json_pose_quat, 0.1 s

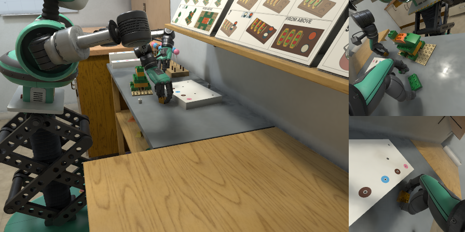R 481 -124 842, 1 0 -100, 44 -90 1, 28, tips 15 22 125, 24 64 126, 6 66 126, -10 40 66, -21 39 60. L 556 176 866, -1 -1 -100, 60 80 -1, 62, tips 15 -8 124, 24 -85 126, 6 -85 125, -10 -40 66, -21 -39 60. Base. Camera 162 -1233 1267, 29 87 -40, 95 -32 -1
{"right": {"position": [0.481, -0.124, 0.842], "rotation": [0.002, 0.974, 0.228, 0.004], "gripper": 0.028, "thumb": [0.015, 0.022, 0.125], "index": [0.024, 0.064, 0.126], "middle": [0.006, 0.066, 0.126], "ring": [-0.010, 0.040, 0.066], "little": [-0.021, 0.039, 0.060]}, "left": {"position": [0.556, 0.176, 0.866], "rotation": [0.001, -0.318, -0.948, 0.008], "gripper": 0.062, "thumb": [0.015, -0.008, 0.124], "index": [0.024, -0.085, 0.126], "middle": [0.006, -0.085, 0.125], "ring": [-0.010, -0.040, 0.066], "little": [-0.021, -0.039, 0.060]}, "base": [0.000, 0.000, 0.000]}

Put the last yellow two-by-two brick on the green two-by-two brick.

{"right": {"position": [0.476, -0.109, 0.868], "rotation": [0.002, 0.963, 0.269, 0.004], "gripper": 0.011, "thumb": [0.019, 0.062, 0.109], "index": [0.021, 0.045, 0.119], "middle": [0.005, 0.050, 0.118], "ring": [-0.010, 0.040, 0.063], "little": [-0.021, 0.039, 0.057]}, "left": {"index": [0.023, -0.085, 0.126]}}
